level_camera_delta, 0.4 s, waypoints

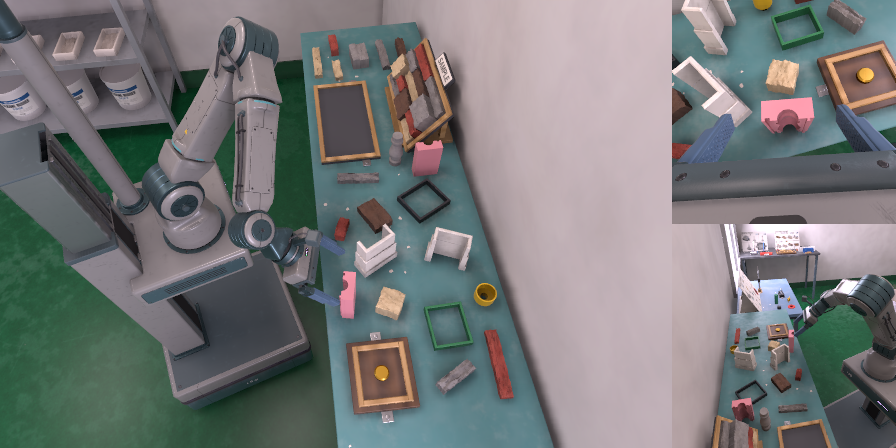R -36 870 426, 67 74 -7, -10 0 -99, 110. Base. Camera 1019, -3 84 54, 100 4 0

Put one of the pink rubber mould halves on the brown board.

R503506499500500500486 B500500500
